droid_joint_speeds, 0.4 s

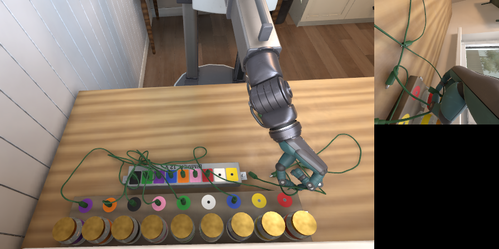R joints -9 82 193 38 -34 -107, 862 189 84, 70 -15 -70, 22 98 1, 0, tips 18 36 104, 19 57 104, 7 32 70, -8 29 64, -17 31 56. Torso joints 609. Base. Camera 1026 -17 582, -55 -11 -83, -12 99 -5

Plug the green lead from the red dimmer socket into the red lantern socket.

[0.02, -0.01, 0.021, 0.06, 0.05, -0.13, 1.00, -0.003, -0.020, 0.014, -0.007, 0.018, 0.015, 0.000, 0.000, 0.000, 0.000, 0.000, 0.000, 0.000, 0.000, 0.000, 0.000, 0.000, 0.000, 0.000]
